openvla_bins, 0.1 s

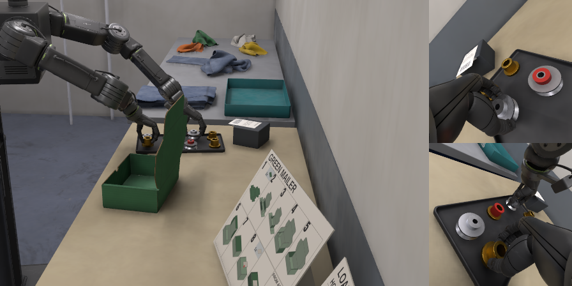R -257 -12 2129, -1 93 36, 91 -13 39, 24, tips 13 20 104, 18 58 106, 3 57 106, -11 51 102, -23 53 92. L -85 -38 2213, -2 94 35, -99 -5 9, 42, tips 13 -13 105, 18 -67 105, 3 -68 105, -10 -61 102, -23 -63 92. Base. Camera 787, 2 -93 -36

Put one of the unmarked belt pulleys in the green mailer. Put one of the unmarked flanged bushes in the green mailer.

131 120 111 130 125 123 29 128 129 127 128 128 128 128 128 128 128 128 128 128 128 128 120 113 122 126 135 127 86 128 127 127 128 128 128 128 128 128 128 128 128 128 128 128 128 128 128
